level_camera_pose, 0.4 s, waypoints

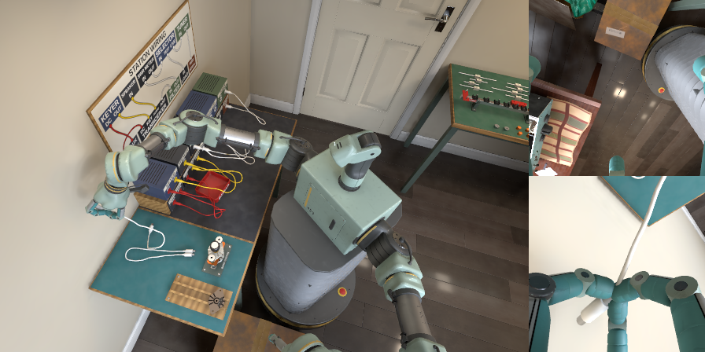R -438 882 441, -46 88 -13, 2 -13 -99, 0, tips 0 -11 132, 3 1 131, -7 5 130. L 115 880 35, 0 100 0, -59 0 81, 142, tips 0 82 147, 71 -41 147, -71 -41 147. Base. Camera 1190, 4 83 56, 100 -5 0
R390721360454588487502487401000t500500500i500500500m500500500 L529720259500600500441500581142t500500500i500500500m500500500 B500500500

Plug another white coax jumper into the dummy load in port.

R394692372433572481530503405008t500516488i481490480m518489483
